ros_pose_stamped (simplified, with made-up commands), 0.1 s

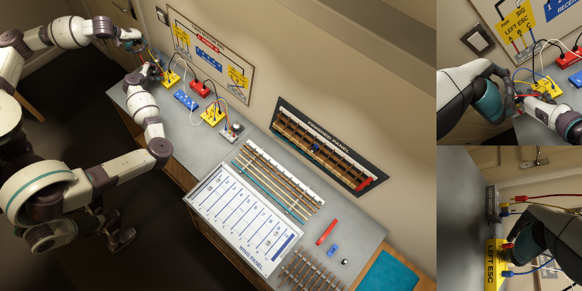R 846 213 41, 70 -29 -66, 54 81 21, 11, tips 24 36 153, 23 80 155, 9 54 89. L 789 284 220, 0 0 -100, -100 -1 0, 0, tips 29 -50 134, 35 -65 135, 9 -56 79. Base. Camera 286 -821 1421, 30 31 -90, 70 -71 -1
right_pose: {position: {x: 0.8462, y: 0.2128, z: 0.0412}, orientation: {x: 0.306, y: 0.857, z: -0.023, w: 0.414}}
right_gripper: {position: 0.0109}
right_thumb: {thumb_x: 0.0244, thumb_y: 0.0360, thumb_z: 0.1534}
right_index: {index_x: 0.0230, index_y: 0.0801, index_z: 0.1552}
right_middle: {middle_x: 0.0089, middle_y: 0.0545, middle_z: 0.0894}
left_pose: {position: {x: 0.7889, y: 0.2843, z: 0.2203}, orientation: {x: 0.711, y: -0.703, z: 0.001, w: 0.001}}
left_gripper: {position: 0.0000}
left_thumb: {thumb_x: 0.0288, thumb_y: -0.0496, thumb_z: 0.1342}
left_index: {index_x: 0.0354, index_y: -0.0646, index_z: 0.1352}
left_middle: {middle_x: 0.0089, middle_y: -0.0555, middle_z: 0.0786}
base: {forward: 0.0000, left: 0.0000, turn_left: 0.000}

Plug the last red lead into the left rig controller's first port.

right_pose: {position: {x: 0.8481, y: 0.2129, z: 0.0504}, orientation: {x: 0.309, y: 0.856, z: -0.017, w: 0.414}}
right_gripper: {position: 0.0185}
right_thumb: {thumb_x: 0.0214, thumb_y: 0.0280, thumb_z: 0.1548}
right_index: {index_x: 0.0229, index_y: 0.0799, index_z: 0.1552}
right_middle: {middle_x: 0.0089, middle_y: 0.0544, middle_z: 0.0917}
left_pose: {position: {x: 0.7889, y: 0.2838, z: 0.2203}, orientation: {x: 0.711, y: -0.703, z: 0.000, w: 0.001}}
left_gripper: {position: 0.0006}
left_thumb: {thumb_x: 0.0261, thumb_y: -0.0640, thumb_z: 0.1256}
left_index: {index_x: 0.0298, index_y: -0.0539, index_z: 0.1280}
left_middle: {middle_x: 0.0089, middle_y: -0.0553, middle_z: 0.0789}
base: {forward: 0.0000, left: -0.0001, turn_left: 0.000}
